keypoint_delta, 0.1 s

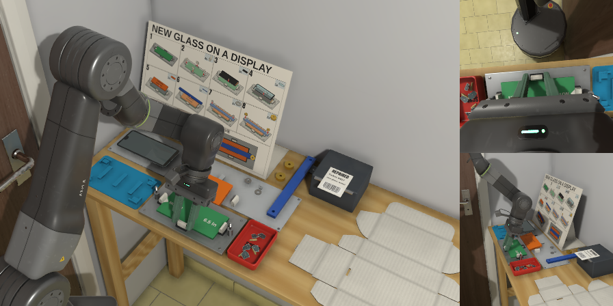R -87 1024 829, -21 92 -33, -85 -1 52, 31. Camera 1051, 2 69 72, 100 -2 0

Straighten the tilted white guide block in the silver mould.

R500500500505501496493500504
